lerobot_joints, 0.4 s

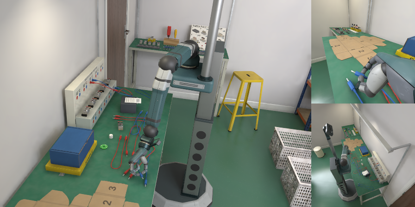R joints -77 83 77 -30 50, 174 659 836, -37 46 -81, 78 63 0, 2, tips 19 32 107, 19 53 110, 7 45 63. Torso joints 830. Base. Camera -49 1718 1824, 15 -87 -47, -97 -21 8
{"j1.pos": -77.1, "j2.pos": 83.1, "j3.pos": 77.2, "j4.pos": -30.1, "j5.pos": 50.4, "grip.pos": 2, "thumb_x.pos": 18.5, "thumb_y.pos": 32.5, "thumb_z.pos": 107.5, "index_x.pos": 18.6, "index_y.pos": 53.4, "index_z.pos": 109.8, "middle_x.pos": 6.7, "middle_y.pos": 44.6, "middle_z.pos": 62.9, "t1.pos": 830.3, "forward.pos": 0.0, "left.pos": 0.0, "turn_left.pos": 0.0}

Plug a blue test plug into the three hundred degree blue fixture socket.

{"j1.pos": -75.8, "j2.pos": 70.1, "j3.pos": 92.2, "j4.pos": -31.0, "j5.pos": 53.5, "grip.pos": 0, "thumb_x.pos": 19.0, "thumb_y.pos": 45.9, "thumb_z.pos": 98.5, "index_x.pos": 23.1, "index_y.pos": 34.9, "index_z.pos": 96.3, "middle_x.pos": 6.7, "middle_y.pos": 44.6, "middle_z.pos": 62.8, "t1.pos": 830.3, "forward.pos": -0.1, "left.pos": 0.0, "turn_left.pos": 0.0}
